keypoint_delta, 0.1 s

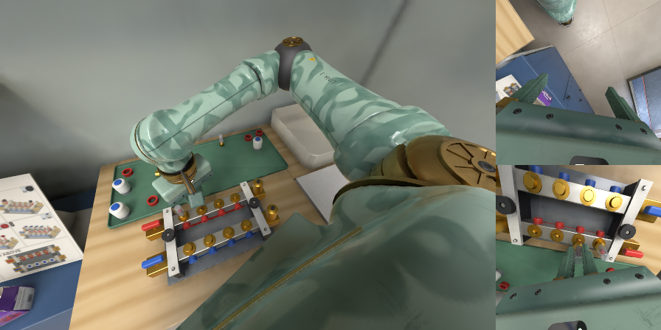R -131 388 208, 2 100 1, -68 2 -73, 15. L -446 287 -273, -1 100 0, -31 0 -95, 110. Base. Head -42 50. Camera 1410, 0 77 64, 100 0 0

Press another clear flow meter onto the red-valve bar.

R501506499496499496503499502 L500500500 B500500500
